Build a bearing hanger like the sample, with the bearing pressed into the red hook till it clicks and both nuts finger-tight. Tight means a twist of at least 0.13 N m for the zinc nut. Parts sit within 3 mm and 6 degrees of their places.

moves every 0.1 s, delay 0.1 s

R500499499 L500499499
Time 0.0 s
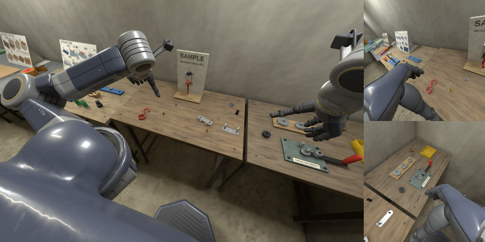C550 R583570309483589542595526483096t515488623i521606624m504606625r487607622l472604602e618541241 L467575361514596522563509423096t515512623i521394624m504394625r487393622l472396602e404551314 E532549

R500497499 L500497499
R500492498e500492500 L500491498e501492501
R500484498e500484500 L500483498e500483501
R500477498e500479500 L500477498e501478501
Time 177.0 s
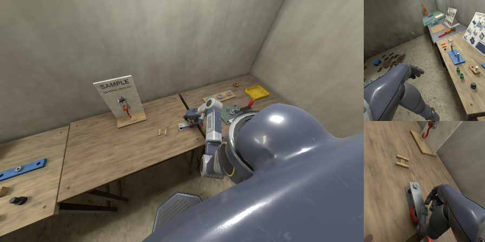C553 R516666372500600500408500539014t517526606i517567608m507544574r490540566l479539560e533632291 L358574223479597516582508557096t515512623i521394624m504394625r487393622l472396602e402544155 E464553

R500499499500450500500
R500499499499451500500
R500499499499453500500
R501499499500470500500
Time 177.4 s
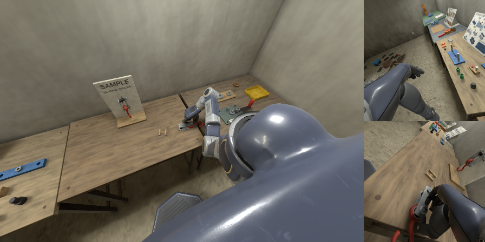C553 R515666372500600500406500465014t517526606i517567608m507544574r490540566l479539560e536623310 L358574222479597516582508557096t515512623i521394624m504394625r487393622l472396602e402544154 E464553

R501499499500489500500
hold
hold
R500500499501500500500t500503500i500497500
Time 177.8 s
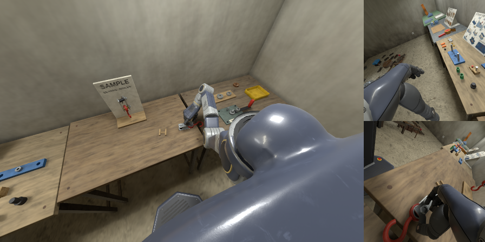C553 R516666371500600500420500440014t517526606i517567608m507544574r490540566l479539560e537620316 L359574222479597516582508557096t515512623i521394624m504394625r487393622l472396602e403544154 E464553

R500500499501499500500t500505500i500495500
R501499499500498500500
R501498499500498500500i501495500
R501499499t500497500i500495500
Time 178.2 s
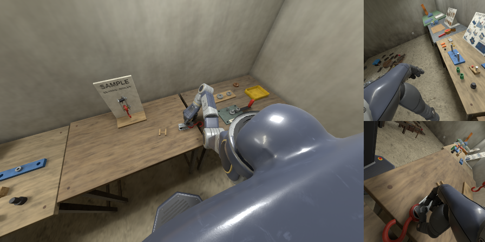C553 R516666371500600500421500439009t517530607i518563608m507544574r490540566l479539560e537620316 L358574222479597516582508557096t515512623i521394624m504394625r487393622l472396602e402544154 E464553

R501500499500503500500i500495500
R501500499500521500500t500499500i500499500
R501500500500540500500t500503499i500498499m500500499l500500499
R502500500500548500500t501505498i501497498m500500497r500500497l501500497
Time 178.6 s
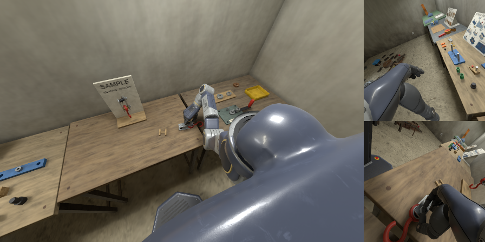C553 R516666371500600500418500443009t517528607i518559608m507544574r490540566l479539560e537621313 L359574222479597516582508557096t515512623i521394624m504394625r487393622l472396602e403544154 E464553

R502499500500550500500
R502500500500550500500t501504499i501495498m500500497r500500497l501500497
R502500499500550500500t500503499m500500497r500500497l500500498
R502500499500550500500m500500497l500500498
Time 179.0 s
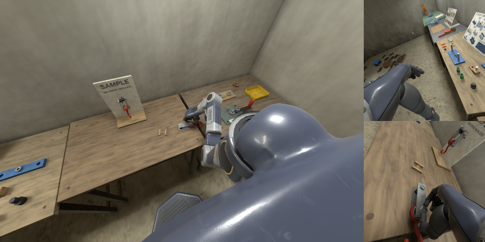C553 R516666372500600500403500523006t518531606i518560608m507544571r490540563l479539556e534630296 L358574222479597516582508557096t515512623i521394624m504394625r487393622l472396602e402544154 E464553

R501500499501549500500m500500497r500500497l500501498
R501500499501548500500
R501500498500546500500m500500497r500501498l500501498
R501501498500545500500
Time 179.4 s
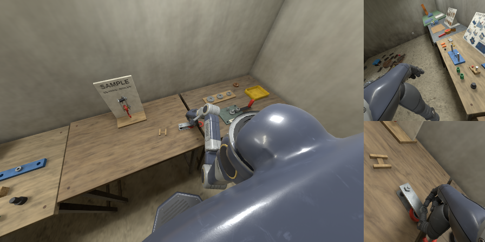C553 R517666372500600500445500583006t517531607i518560609m507544567r490540559l479540554e534634277 L358574223479597516582508557096t515512623i521394624m504394625r487393622l472396602e402544155 E464553

R500501499500544500500
R500500499500543499500m500501499r500501499l500501499
R500501499500544499500
R500501499500546500500
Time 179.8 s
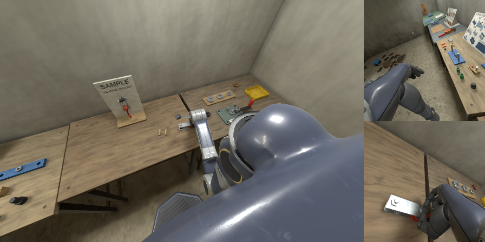C553 R517666371499600500509500600006t517532607i518560609m507544565r490541558l478541552e535634272 L358574223479597516582508557096t515512623i521394624m504394625r487393622l472396602e402544155 E464553

R499501499500548500500
R499501499499550499500
R499500499499550499500
R499500499499550499500
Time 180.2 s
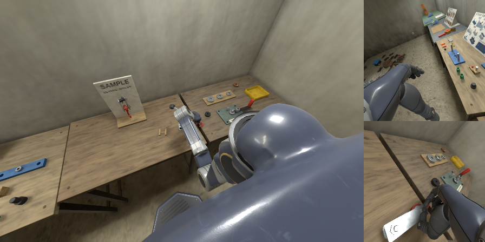C553 R517666371499600501566500575006t517532607i518560608m507545565r490542558l478541552e530633282 L358574223479597516582508557096t515512623i521394624m504394625r487393622l472396602e402544155 E464553

R499501499499550500500
R499501500499550500500
R499500500498550500500
R499500500498542500500
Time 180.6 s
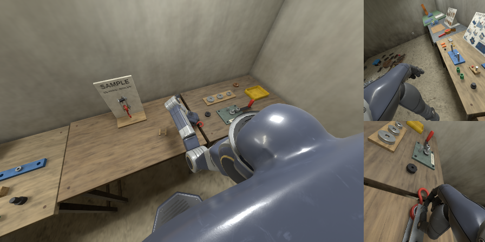C553 R517666370500600502600500498006t517532607i518560608m507545565r490542558l478541552e518627298 L358574223479597516582508557096t515512623i521394624m504394625r487393622l472396602e403544155 E464553

R499500500499523500500
hold
hold
hold
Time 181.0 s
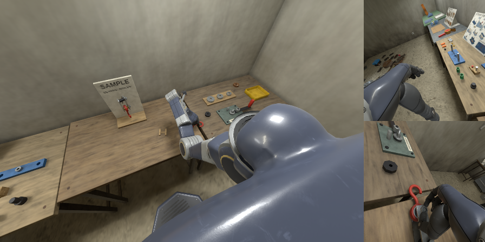C553 R516666370500600501591500459006t517532606i518561609m507545565r490542558l478541552e512621306 L359574222479597516582508557096t515512623i521394624m504394625r487393622l472396602e403544154 E464553

Rt500500499i501495497
Rl500500501
Ri500498499
Rt500501500i500500501l500500499
Rt500499500i500502500l500500499
Rt500497501i500503500
Rt500495501i500504500
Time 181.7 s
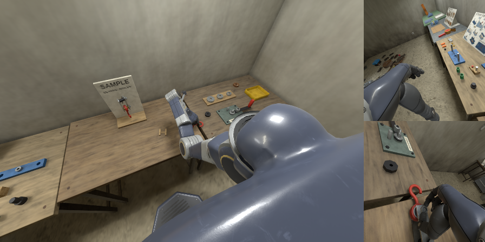C553 R516666370500600500592500460006t518531606i518561609m507545565r490542558l478541552e512621306 L359574222479597516582508557096t515512623i521394624m504394625r487393622l472396602e403544154 E464553

Rt500496500i499506500m500499503r500500502l501499502
Ri499504499m500499505r500500504l501498503
Rm500499507r500499503l501498506
Rm500500506
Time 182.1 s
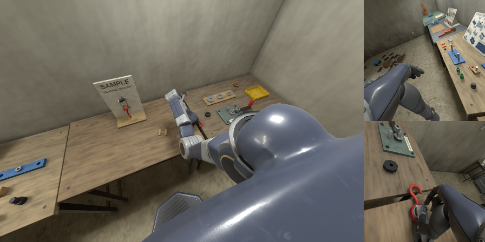C553 R516666370500600500592500460014t518527607i518567609m507544566r490542559l478541553e512621306 L359574222479597516582508557096t515512623i521394624m504394625r487393622l472396602e403544154 E464553

Rr500500502
R502500500500487500500m500500502r500500502l500500502
R503500500500466500500
R503499499500454500500r500500502
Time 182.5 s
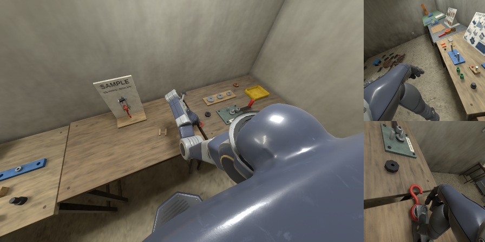C553 R516666370500600500593500462015t518526606i517568608m507544573r490541562l479539558e513622305 L359574222479597516582508557096t515512623i521394624m504394625r487393622l472396602e403544154 E464553

R502499499500451500500
R501500500500451500500r500500502
R501500501500451500500
R501500501500450500500r500499501
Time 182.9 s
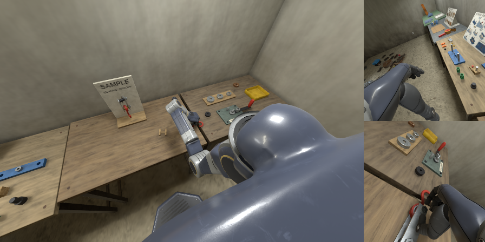C553 R517666370500600500592500539014t518526606i517568608m507543574r490541565l479539559e524631290 L359574222479597516582508557096t515512623i521394624m504394625r487393622l472396602e403544155 E464553

R502500501500450500500
R502500501500451501500
R501500501500453501500
R501500501501454501500
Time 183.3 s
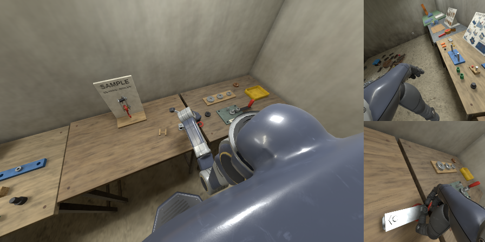C553 R517666371500600499548500588014t518526606i517568608m507543574r490540566l479539559e534634275 L358574223479597516582508557096t515512623i521394624m504394625r487393622l472396602e402544155 E464553

R502500501501456501500
R502500501500457500500
R501500501500456500500
R500500501500455501500
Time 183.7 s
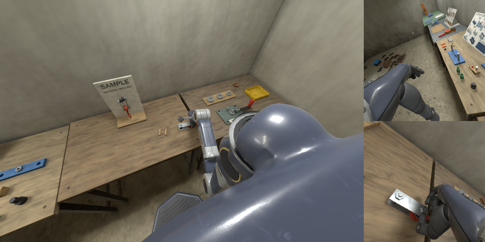C553 R517666371500600500481500598014t518526606i517568608m507543574r490540566l479539559e535634273 L358574223479597516582508557096t515512623i521394624m504394625r487393622l472396602e402544155 E464553

R500500501500453501500
R500499501500451501500
R500499500500450500500
R500500500500450500500
